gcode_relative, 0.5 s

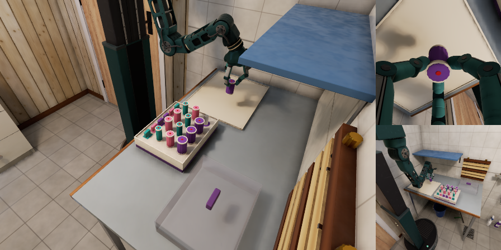R 479 64 993, 0 0 -100, -90 -43 0, 29, tips 0 -23 151, 20 11 151, -20 11 151. Base. Camera 776 -705 1468, -41 60 -68, 81 59 4

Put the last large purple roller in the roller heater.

G91 G1 X2.4 Y-127.0 Z25.5 A0.1 B-0.2 C-18.7 S13.6
M100 (thumb) 0.0 -2.8 1.8
M100 (index) 3.0 1.0 3.0
M100 (middle) -3.0 2.0 3.0
